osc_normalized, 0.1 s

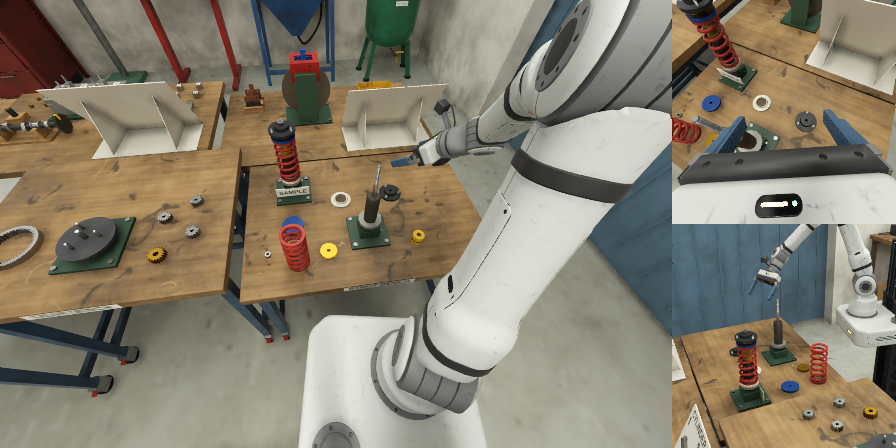R 588 -34 309, 56 46 -68, 66 -75 4, 110. Camera -4 153 784, 58 2 -82, 4 -100 0

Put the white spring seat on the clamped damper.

[0.063, 0.076, -0.104, -0.017, 0.010, 0.067, -0.95]
